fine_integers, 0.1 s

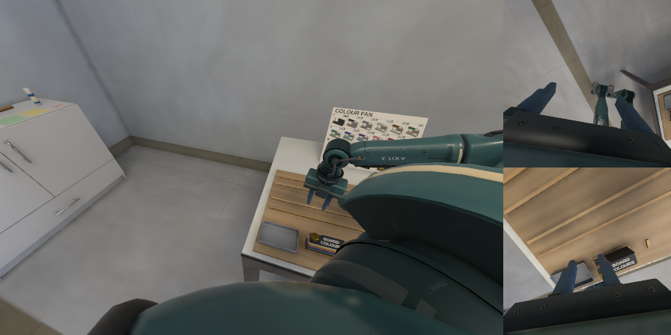R 260 -427 145, 0 0 -100, -90 -43 0, 40. L 405 340 400, 0 0 -100, 0 -100 0, 110. Base. Head -35 41. Camera 99 -48 611, 62 -43 -66, -57 -82 0
26012,-42745,14519,26534,-16737,-37,3965,40504,33950,39976,31416,1,-7,11000,0,0,0,-6022,7202

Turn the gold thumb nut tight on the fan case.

done
